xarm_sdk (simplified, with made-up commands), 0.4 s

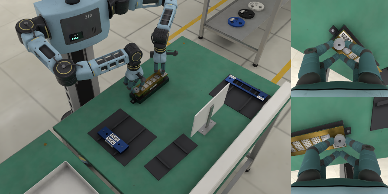R 391 117 72, 0 0 -100, 3 -100 0, 20, tips 18 -17 131, 19 19 131, -19 7 127, -19 -6 127. L 356 293 72, 0 0 -100, 84 -54 0, 21, tips 18 18 131, 19 -19 131, -19 -6 128, -19 6 127. Base. Camera 1260 -401 1108, -56 38 -74, 56 83 0
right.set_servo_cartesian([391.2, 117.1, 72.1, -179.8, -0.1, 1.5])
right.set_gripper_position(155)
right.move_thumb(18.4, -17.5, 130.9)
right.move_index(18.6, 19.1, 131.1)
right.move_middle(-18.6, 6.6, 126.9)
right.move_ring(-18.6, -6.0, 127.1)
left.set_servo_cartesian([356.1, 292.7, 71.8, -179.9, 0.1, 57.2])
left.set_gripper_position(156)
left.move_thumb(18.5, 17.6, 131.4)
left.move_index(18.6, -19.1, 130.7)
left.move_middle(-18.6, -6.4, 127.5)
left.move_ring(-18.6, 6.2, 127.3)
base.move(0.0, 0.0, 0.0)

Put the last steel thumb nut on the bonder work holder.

right.set_servo_cartesian([399.9, 132.7, 71.3, -179.9, -0.1, -56.5])
right.set_gripper_position(42)
right.move_thumb(18.6, -6.7, 126.8)
right.move_index(18.6, 1.1, 124.2)
right.move_middle(-18.6, 2.3, 124.7)
right.move_ring(-18.6, -1.6, 124.9)
left.set_servo_cartesian([347.9, 307.9, 70.9, -180.0, 0.1, -0.7])
left.set_gripper_position(46)
left.move_thumb(18.6, 7.3, 128.0)
left.move_index(18.6, -1.0, 123.7)
left.move_middle(-18.6, -2.1, 125.7)
left.move_ring(-18.6, 2.5, 125.5)
base.move(0.1, 0.1, 0.0)
